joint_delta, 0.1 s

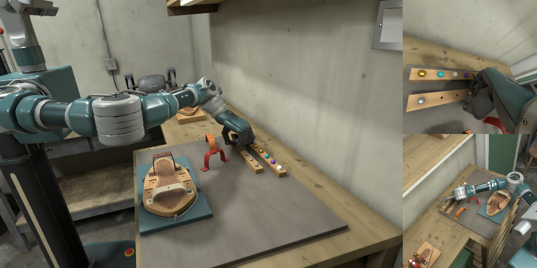R joints 89 24 -94 82 52 -80 84, 671 -54 24, 1 -1 -100, 93 -36 1, 6, tips 17 31 106, 18 62 107, 6 43 74, -10 40 66, -22 39 59. Torso joints 611. Base. Camera 559 -780 415, -1 91 -41, 100 -2 -8

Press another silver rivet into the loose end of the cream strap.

R500500500500500500500498t501502500i500497500m500500500r500500500l500500499 B500500500
